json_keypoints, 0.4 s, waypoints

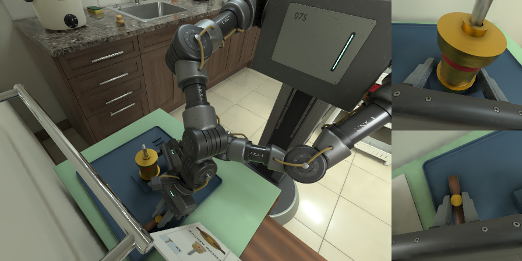R 680 -35 24, 60 -9 -79, -14 -99 0, 21. L 616 -182 31, 83 -33 -45, -37 -93 0, 84. Base. Camera 767 173 590, -51 -50 -70, -73 68 4
{"right": {"points": [607.9, -24.6, 119.2, 683.3, -15.0, 24.1, 677.4, -55.9, 24.3]}, "left": {"points": [516.7, -142.3, 84.6, 596.8, -230.4, 30.4, 635.5, -134.0, 30.6]}, "base": [0.0, 0.0, 0.000]}

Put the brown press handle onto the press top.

{"right": {"points": [607.3, -24.2, 134.6, 681.3, -25.1, 39.6, 678.4, -44.9, 39.6]}, "left": {"points": [516.6, -142.5, 84.7, 596.7, -230.6, 30.7, 635.4, -134.1, 30.6]}}
